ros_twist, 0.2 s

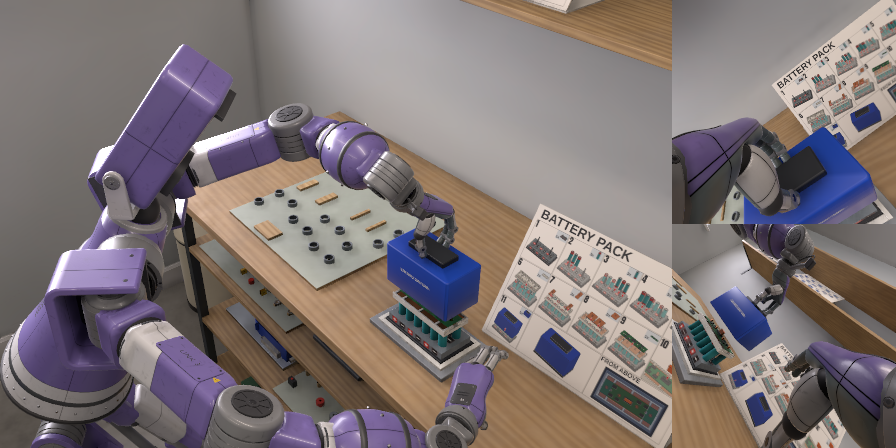R 657 -247 151, 56 48 -67, 21 71 68, 96, tips 15 -12 123, 21 106 124, 4 106 125, -13 107 122. L 619 44 243, 0 0 -100, -85 -53 0, 38, tips 15 -20 124, 23 -73 125, 6 -73 125, -10 -42 56. Base. Camera 367 -1087 1105, 4 82 -57, 100 -8 -3

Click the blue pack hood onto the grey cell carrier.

right_twist: {linear: {x: 0.000, y: 0.000, z: 0.000}, angular: {x: 0.00, y: 0.00, z: 0.00}}
right_gripper: {position: 0.096}
right_thumb: {thumb_x: 0.000, thumb_y: 0.000, thumb_z: 0.000}
right_index: {index_x: 0.000, index_y: 0.000, index_z: 0.000}
right_middle: {middle_x: 0.000, middle_y: 0.000, middle_z: 0.000}
right_ring: {ring_x: 0.000, ring_y: 0.000, ring_z: 0.000}
left_twist: {linear: {x: 0.001, y: -0.004, z: -0.034}, angular: {x: 0.00, y: 0.00, z: 0.00}}
left_gripper: {position: 0.023}
left_thumb: {thumb_x: 0.000, thumb_y: 0.000, thumb_z: 0.000}
left_index: {index_x: 0.000, index_y: 0.000, index_z: 0.000}
left_middle: {middle_x: 0.000, middle_y: 0.000, middle_z: 0.000}
left_ring: {ring_x: 0.000, ring_y: 0.000, ring_z: 0.000}
cmd_vel: {linear: {x: 0.000, y: 0.000}, angular: {z: 0.00}}
